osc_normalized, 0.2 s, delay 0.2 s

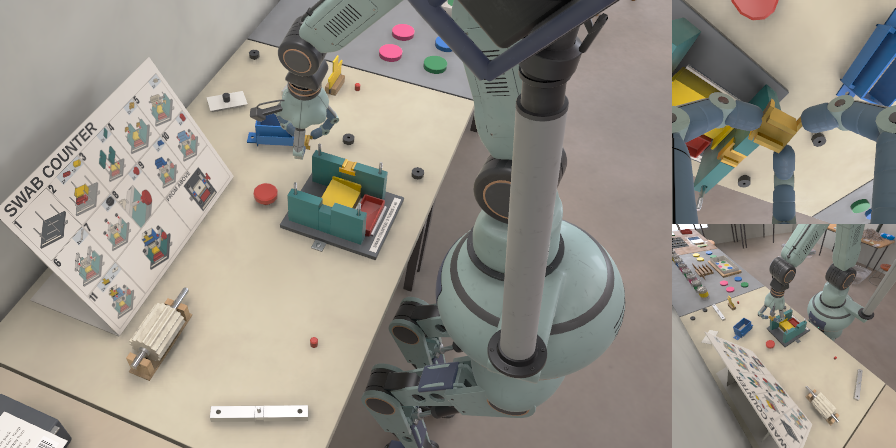R 377 -73 129, 10 -13 -99, 25 -95 15, 32, tips 0 -26 132, 20 11 132, -20 12 132. Base. Camera -32 784 1013, 23 -60 -77, -92 -39 2

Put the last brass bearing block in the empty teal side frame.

[-0.198, 0.205, -0.066, -0.005, -0.032, -0.139, 0.76, 0.000, 0.000, 0.000, 0.000, 0.000, 0.000, 0.000, 0.000, 0.000, 0.000, 0.000, 0.000]
